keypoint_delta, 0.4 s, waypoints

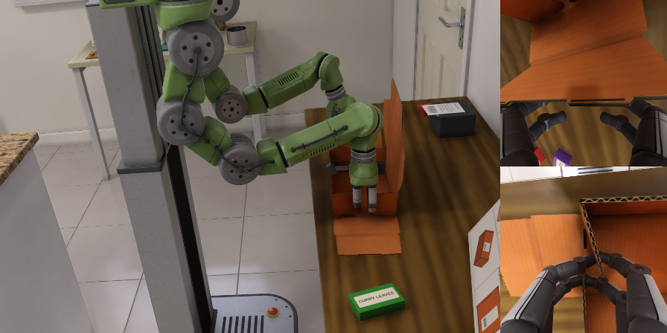R 205 821 1197, 0 100 1, 11 -1 99, 0, tips 18 12 136, 18 25 145, -18 6 138, -18 -7 139. L 245 812 1579, 33 94 -9, -88 34 34, 47, tips 18 32 131, 18 -32 131, -18 -32 131, -18 32 131. Base. Camera 849, -5 49 87, 99 11 0

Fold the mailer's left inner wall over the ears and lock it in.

R501502500499499500499499500t500515487i500475491m500485491r500516491 L498504476500502502507497499t500500500m500500500r500500500 B500500500
